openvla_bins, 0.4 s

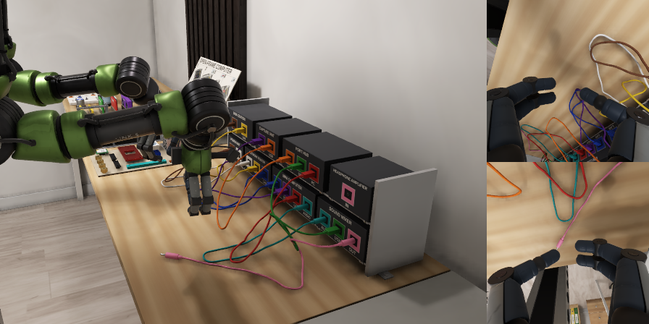R -96 96 887, -4 95 32, 32 32 -89, 21, tips 0 -20 130, 12 18 131, -12 18 131. L -212 -10 1175, 3 94 34, 58 -29 76, 32, tips 0 25 130, 12 -24 131, -12 -24 131. Base. Camera 1305, 0 -93 -36

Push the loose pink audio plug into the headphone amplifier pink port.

100 150 140 131 204 157 42 128 128 128 128 128 128 128 128 128 127 128 128 128 128 128 65 128 128 128 128 128 128 128 128 128 128 128 128
